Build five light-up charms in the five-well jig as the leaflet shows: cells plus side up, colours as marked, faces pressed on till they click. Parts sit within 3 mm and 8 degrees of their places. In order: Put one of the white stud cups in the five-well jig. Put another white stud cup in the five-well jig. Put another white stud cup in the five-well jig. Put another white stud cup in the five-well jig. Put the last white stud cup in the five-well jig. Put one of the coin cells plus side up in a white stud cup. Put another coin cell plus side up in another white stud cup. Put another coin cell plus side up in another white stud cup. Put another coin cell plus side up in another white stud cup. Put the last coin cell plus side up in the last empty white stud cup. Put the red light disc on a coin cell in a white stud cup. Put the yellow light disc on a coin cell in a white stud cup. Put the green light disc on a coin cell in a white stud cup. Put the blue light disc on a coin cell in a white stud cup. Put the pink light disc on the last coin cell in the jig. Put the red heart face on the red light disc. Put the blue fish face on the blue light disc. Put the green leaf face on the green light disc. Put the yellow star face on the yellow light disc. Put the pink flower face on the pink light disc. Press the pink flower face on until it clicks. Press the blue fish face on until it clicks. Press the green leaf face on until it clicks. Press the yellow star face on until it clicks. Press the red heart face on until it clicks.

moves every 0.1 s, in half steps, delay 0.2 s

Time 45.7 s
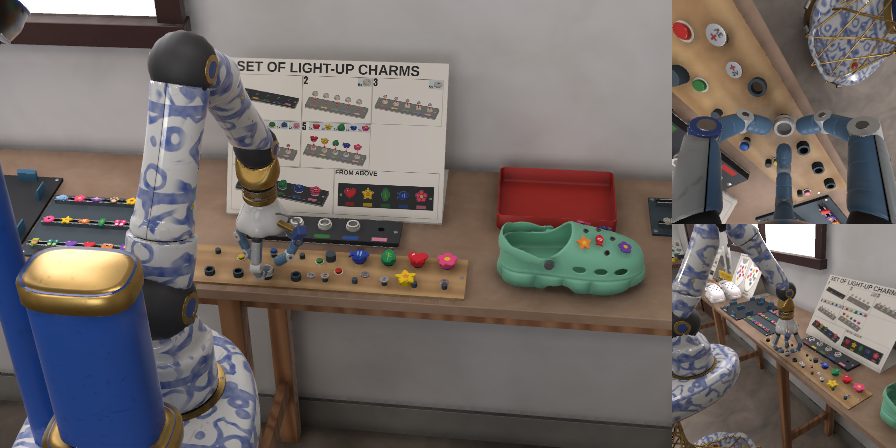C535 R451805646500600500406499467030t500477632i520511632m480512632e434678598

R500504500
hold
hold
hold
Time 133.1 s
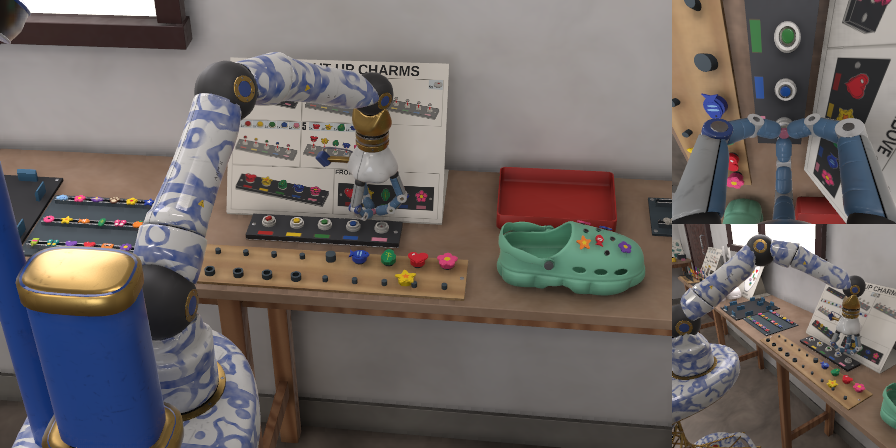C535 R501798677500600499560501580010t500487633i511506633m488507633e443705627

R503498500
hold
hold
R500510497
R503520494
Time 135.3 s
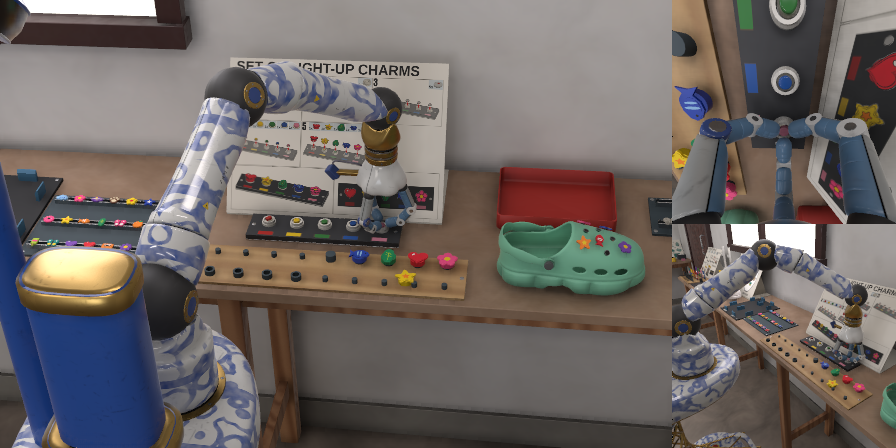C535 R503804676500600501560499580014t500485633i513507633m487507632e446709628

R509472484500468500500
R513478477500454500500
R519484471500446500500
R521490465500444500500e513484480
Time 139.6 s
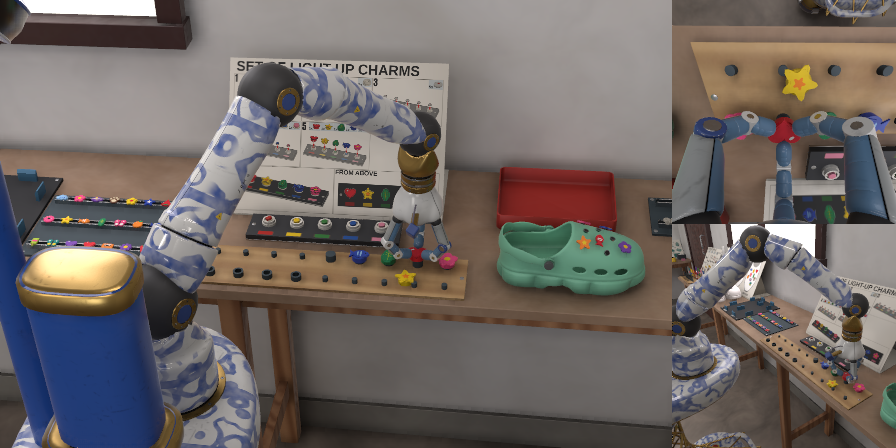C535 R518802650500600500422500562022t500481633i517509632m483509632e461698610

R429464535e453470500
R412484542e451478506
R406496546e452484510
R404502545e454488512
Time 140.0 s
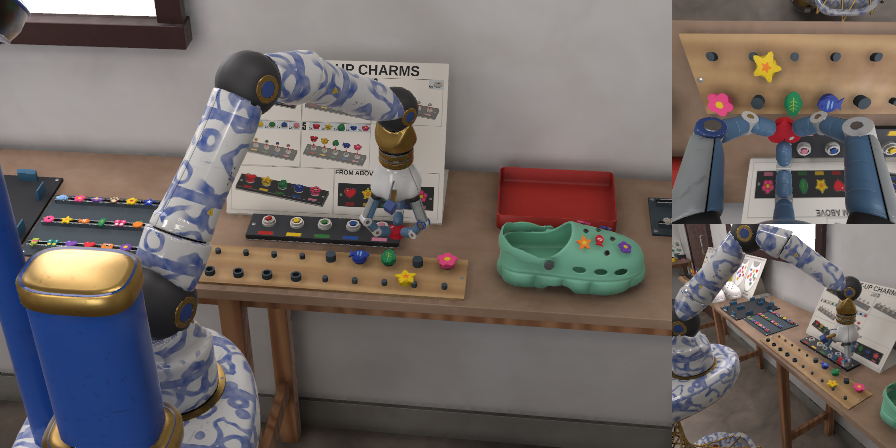C535 R507793656501600500422500562022t500481633i517509632m483509632e454692609

R406502546
R404504548
R404506548
R403504546
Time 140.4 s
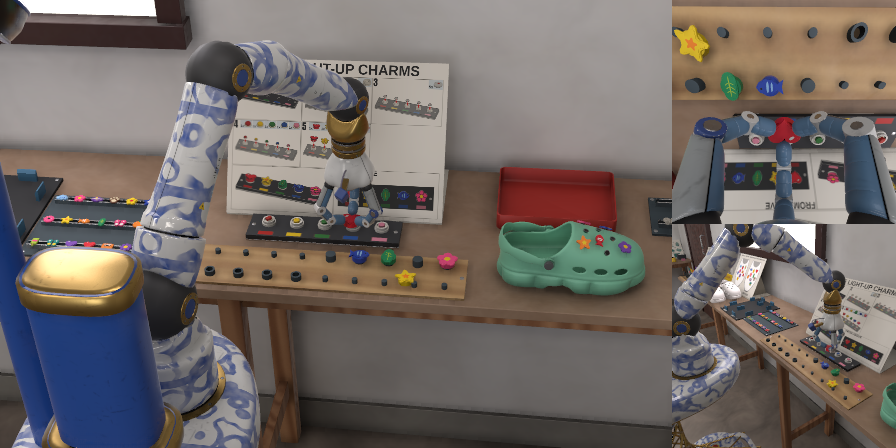C535 R487793666501600500422500563022t500481633i517509632m483509632e444689611

R406504546
R407504545
R414502543
R426500535
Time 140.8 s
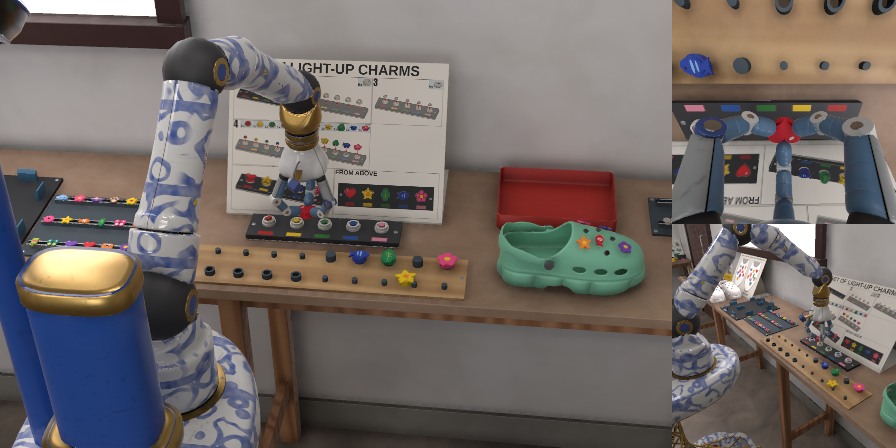C535 R466795676500600500422500563022t500481633i517509632m483509632e435689614

R446502526
R461502519
R476500511500500500500
hold
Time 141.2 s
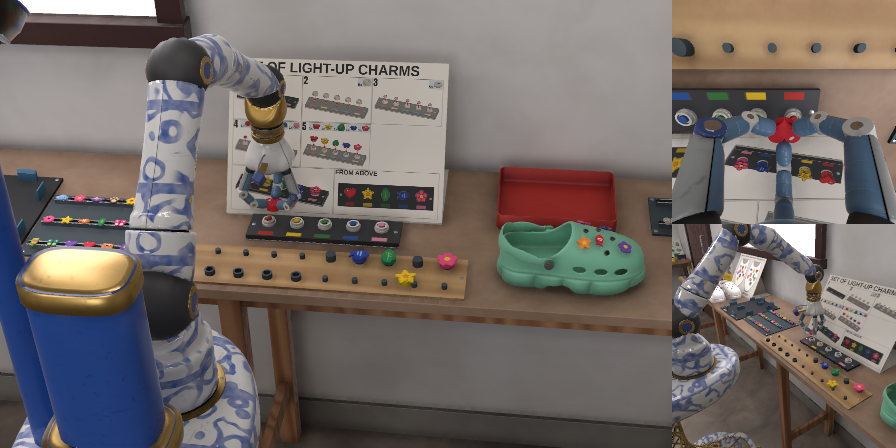C535 R452795683500600500422500562022t500481633i517509632m483509632e428690617

hold
hold
Rt500504497i495496497m504497498
R501500501
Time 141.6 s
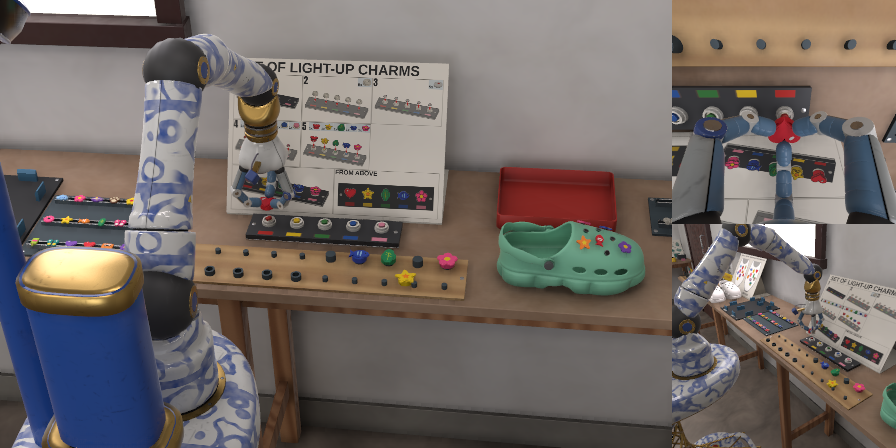C535 R450795684500600500422500563022t500481633i517509632m483509632e427691618

R513504501
R524510500
R525518499
R520522499
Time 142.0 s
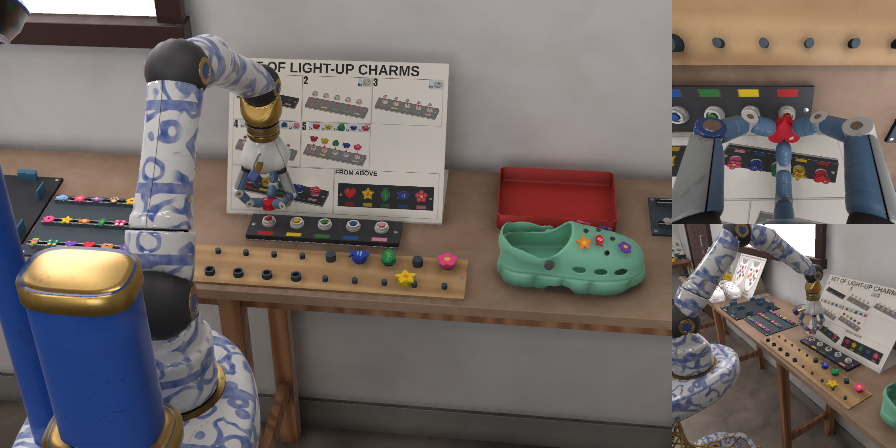C535 R452796684500600500422500562022t500481632i516509632m483509632e428691618

R513524498
R507520498e499510510
R501516499
R500510500
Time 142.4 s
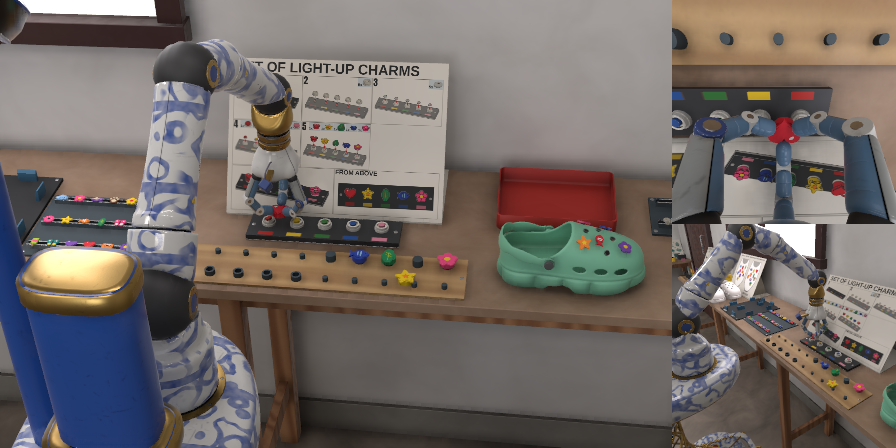C535 R456800684500600500422500562022t500481632i516509632m483509632e430693620

R497504500
R496500502
R493500502
hold
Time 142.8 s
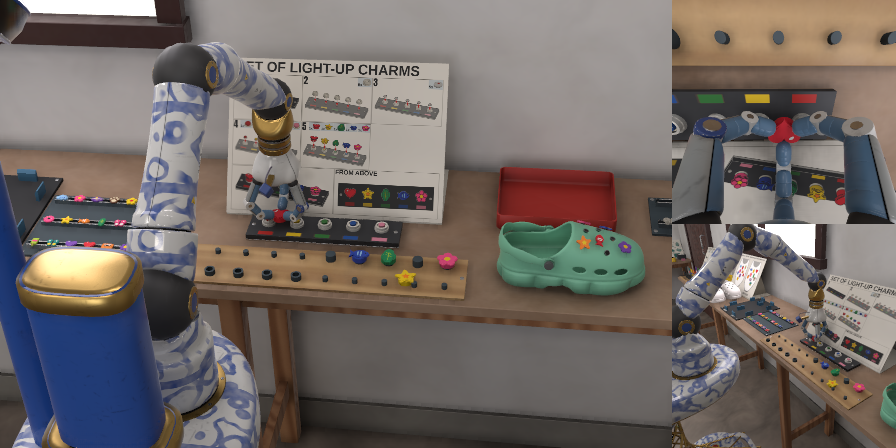C535 R455802684500600500422500562022t500481632i516509632m483509632e430694621

R497500500
hold
hold
hold
R500498500
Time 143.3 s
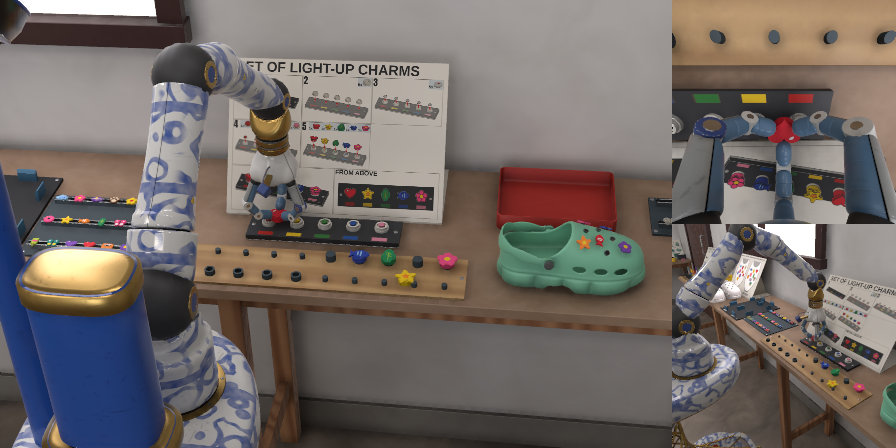C535 R455802684500600500422500562022t500481632i516509632m483509632e429694621

R503494500
R503488500
R500480500
R489472503
R478468507
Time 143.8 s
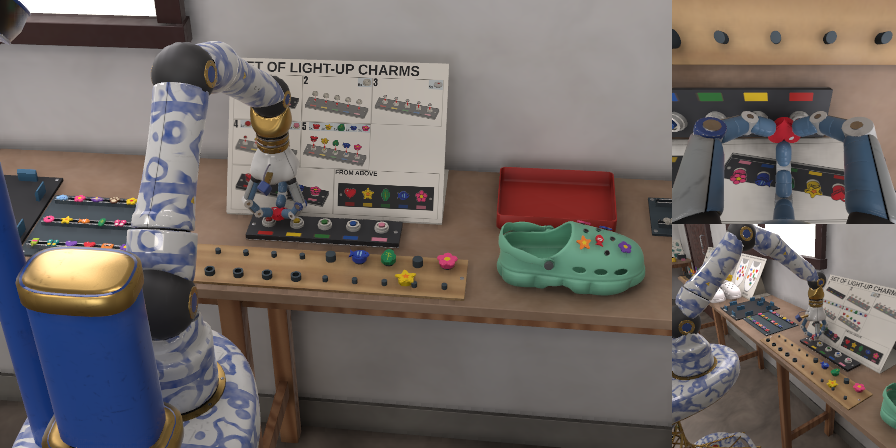C535 R455801684500600500422500562022t500481632i516509632m483509632e429694621

R476476508
R483488506
R492496503
R496498502t500505497i496496498m503497499
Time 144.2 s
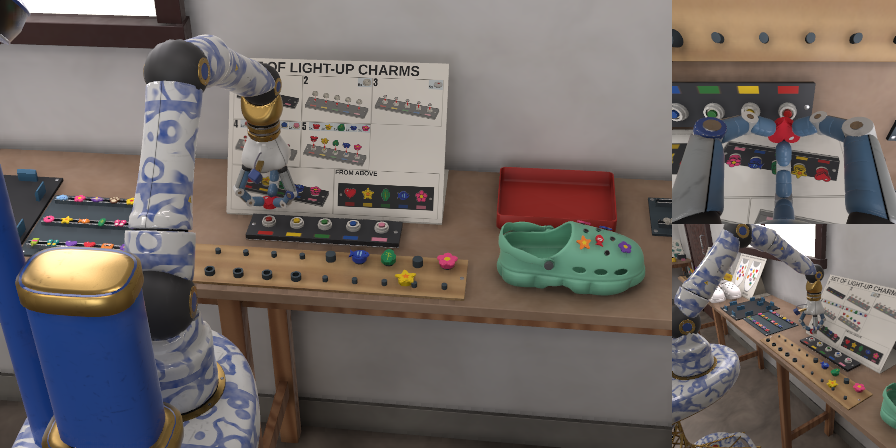C535 R451795685500600500422500563022t500481632i516509632m483509632e427692619

hold
hold
R500512497507500501500
R501524493514500499500
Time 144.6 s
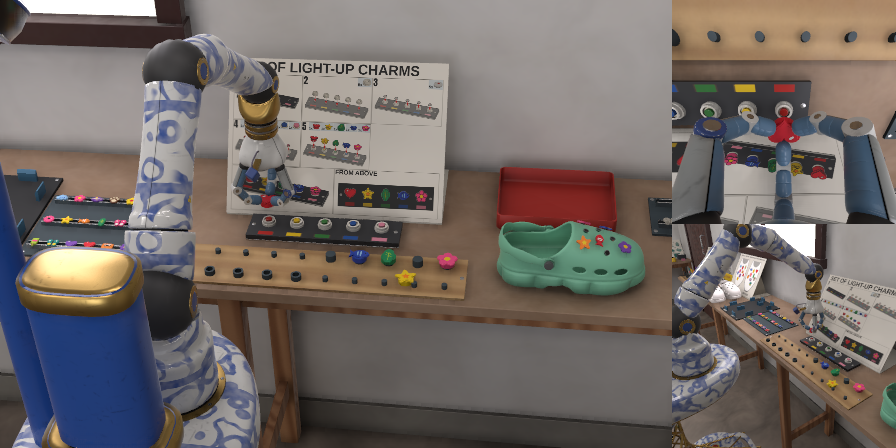C535 R450795686500600500422500562022t500481632i516509632m483509633e427692619

R500526492520500499500
R498522493521500498500
R500520494520500499500
R500518497518500498500
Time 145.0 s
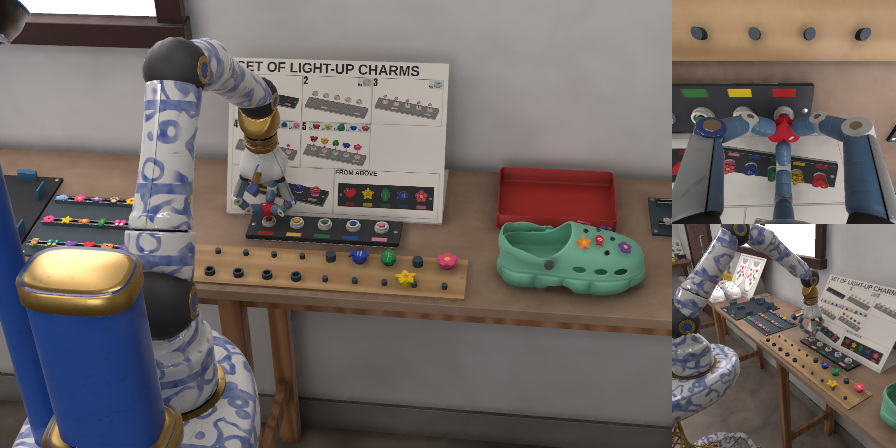C535 R450799685500599511422494562022t500481632i516509633m483509633e427690617

R501514499511500500500
R500510500
R500506506
R500502508494500500500
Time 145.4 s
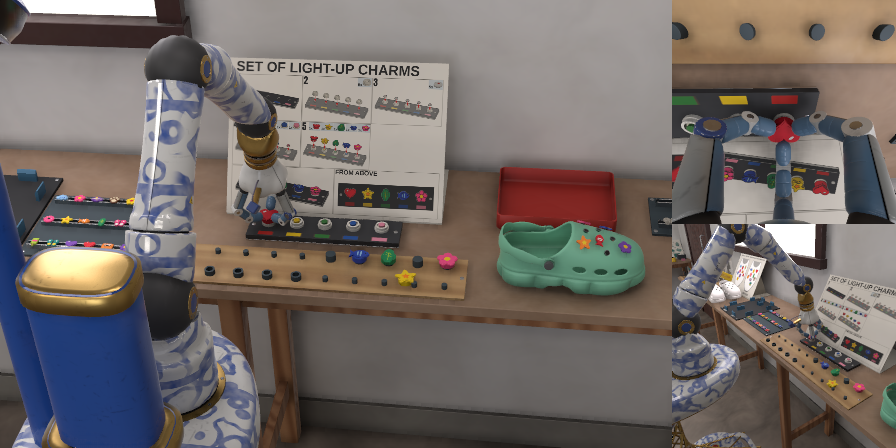C535 R450803684501598521422488561022t500481632i516509633m483509633e429688614

R500504508485500502500
R500504506475500504500
R500504503482500502500m504497497
R501504501
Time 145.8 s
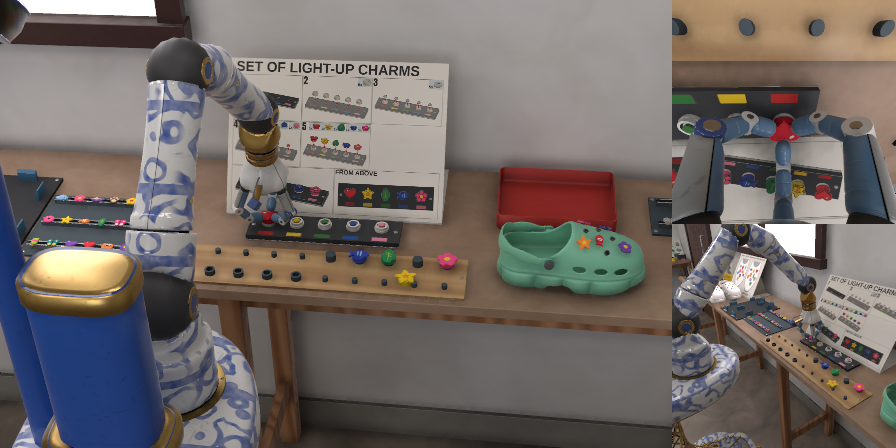C535 R450804685500599514422492562022t500481632i517508633m483509633e429690617

hold
hold
R500500500
hold
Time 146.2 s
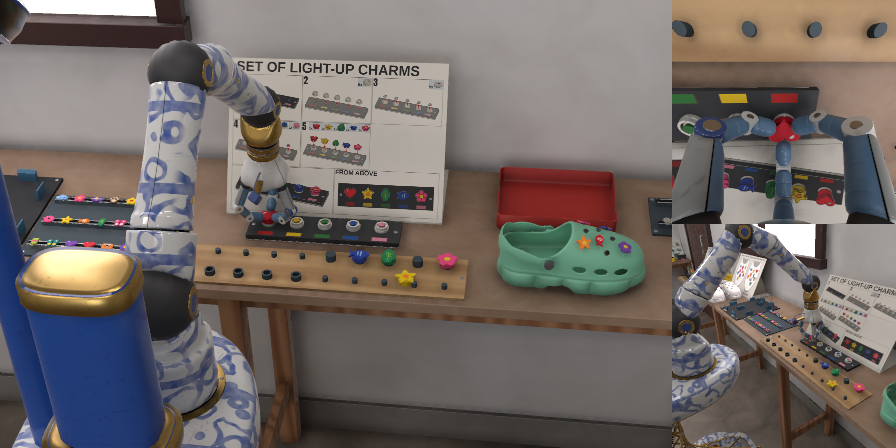C535 R450804685499600508422495562022t500481632i517508633m483509632e428692619

hold
hold
R500502500t500504497m503498498
R500502500499498501500t500502499i498499499m501499499
Rt500499500i501500500m499500500
